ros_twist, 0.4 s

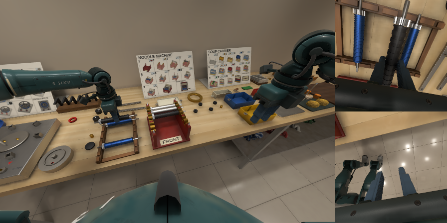R 377 -309 224, -1 1 -100, 26 -96 -1, 32. L 501 249 102, 0 0 -100, 96 27 0, 24. Base. Head 0 42. Camera 113 0 491, 74 0 -67, 0 -100 0

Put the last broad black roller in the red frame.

right_twist: {linear: {x: 0.000, y: 0.000, z: 0.000}, angular: {x: 0.00, y: 0.00, z: 0.00}}
right_gripper: {position: 0.032}
left_twist: {linear: {x: 0.000, y: 0.001, z: 0.044}, angular: {x: 0.00, y: 0.00, z: 0.00}}
left_gripper: {position: 0.000}
cmd_vel: {linear: {x: 0.000, y: 0.000}, angular: {z: 0.000}}
head: {pan: 0.00, tilt: 0.00}
